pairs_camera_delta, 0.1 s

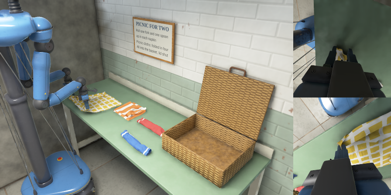R -462 75 1775, 8 86 51, -39 -44 81, 2. L -687 -25 2068, 2 88 47, 71 -35 61, 36. Base. Camera 1772, -3 -88 -47

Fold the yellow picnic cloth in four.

R: rotation rx=-0.1 ry=+0.0 rz=+0.0 grip=+1 | L: position x=+1 y=+7 z=+3 rotation rx=+0.0 ry=+0.1 rz=-0.1 | base forward=+0 left=+0 turn_left=+0.0
